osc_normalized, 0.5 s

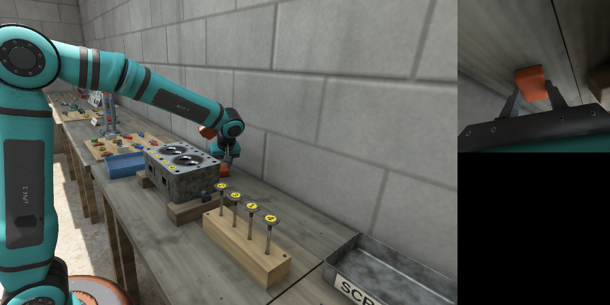R 699 0 827, 15 37 -92, -92 38 0, 47. Camera 114 -705 1233, 62 70 -35, 76 -66 3

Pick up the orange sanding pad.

[-0.006, 0.007, 0.182, -0.001, 0.005, -0.014, 0.36]
